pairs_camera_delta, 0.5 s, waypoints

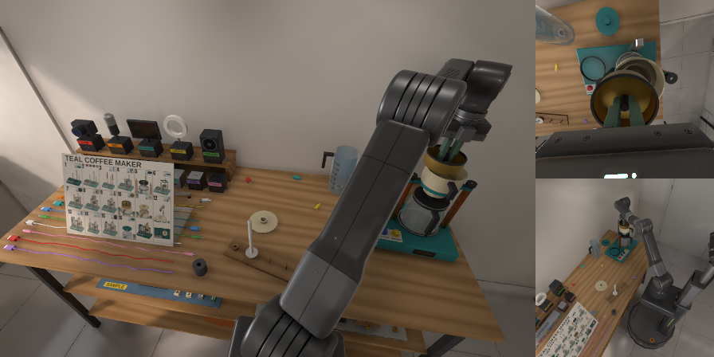R 522 -64 752, -1 77 64, 97 16 -18, 13. Base. Camera 780, 0 -77 -64

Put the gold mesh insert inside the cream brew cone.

position x=+31 y=+1 z=-2 rotation rx=+0.0 ry=+0.2 rz=+0.0 grip=-13 | base forward=+0 left=+0 turn_left=+0.0
